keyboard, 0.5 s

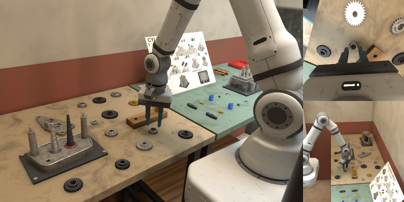R 34 452 791, 1 100 0, -98 1 19, 31. Base. Camera 496, 2 42 91, 100 -6 0

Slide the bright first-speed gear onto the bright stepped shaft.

> f22
